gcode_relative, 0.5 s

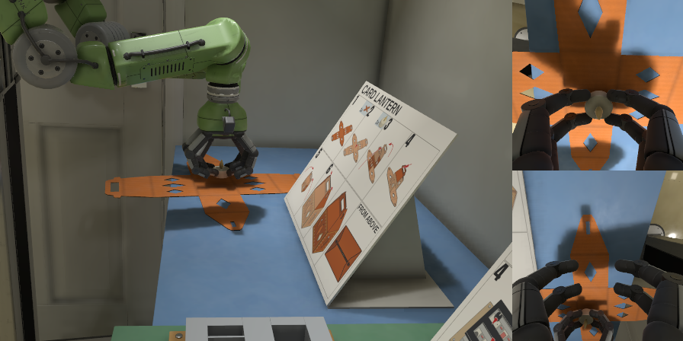R 334 -164 80, 0 0 -100, -100 0 0, 47, tips 18 -32 133, 18 30 130, -18 30 130, -18 -31 130. L 366 -4 27, 0 1 -100, 100 0 0, 20, tips 19 19 130, 18 -17 131, -18 -15 131, -18 18 131. Base. Camera 143 -1179 436, 24 92 -31, 97 -23 6

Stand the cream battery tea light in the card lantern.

T1 G91 G1 X0.0 Y0.0 Z0.0 A0.0 B0.0 C0.0 S48.7
T1 M100 (thumb) 0.0 -2.1 -4.0
T1 M100 (index) 0.0 7.8 1.8
T1 M100 (middle) 0.0 7.8 1.8
T1 M100 (ring) 0.0 -6.8 1.8
T2 G91 G1 X-7.8 Y0.0 Z-4.8 A0.0 B0.0 C0.0 S4.7
